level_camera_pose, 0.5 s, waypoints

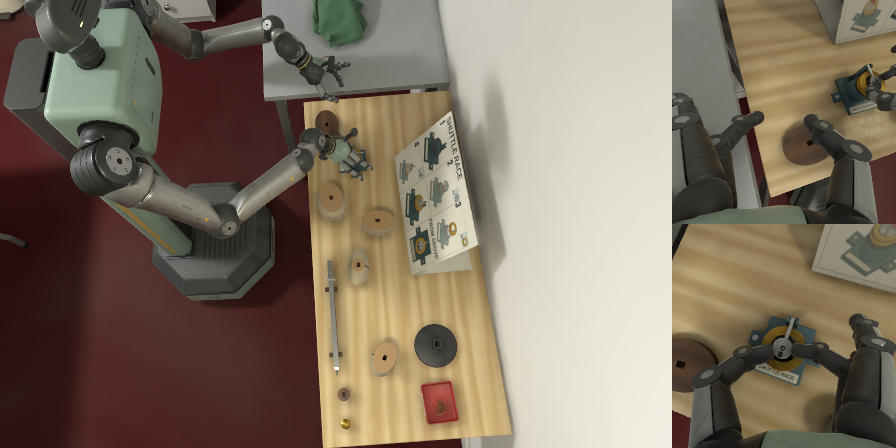R 3 1485 809, 52 82 26, 45 0 -89, 17, tips 0 -20 129, 23 79 145, 0 15 131, -23 88 141. L -49 1421 1011, 64 75 -19, -27 -2 -96, 46, tips 0 33 145, 23 -100 132, 0 -31 147, -23 -100 132. Base. Camera 1548, -3 94 35, 100 4 0
R501871452552582526545500411017t500500500i500500500m500500500r500500500 L488855503564575481473498404046t500500500i500500500m500500500r500500500 B500500500

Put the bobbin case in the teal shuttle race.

R501871452552582526545500411041t500490500i500521487m500514500r500510493 Lt500499500i500497497r500497497
